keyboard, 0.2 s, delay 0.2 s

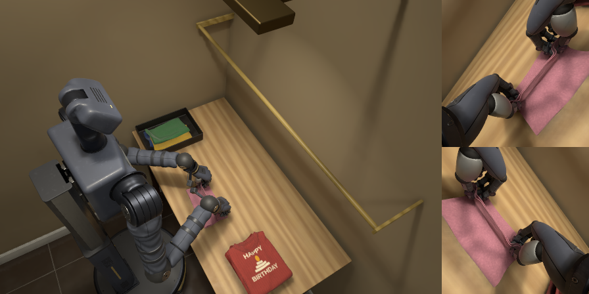R 38 1411 655, -11 98 -13, 65 17 74, 0, tips 16 43 122, 21 58 125, 4 57 124, -13 54 122, -27 56 109. L -37 1410 796, -17 99 -3, -97 -17 -15, 0, tips 16 -41 123, 21 -56 125, 4 -56 125, -12 -51 121, -28 -53 110. Base. Camera 2248, 3 81 59, 100 -4 0

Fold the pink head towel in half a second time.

R> f2 L> f2 s1
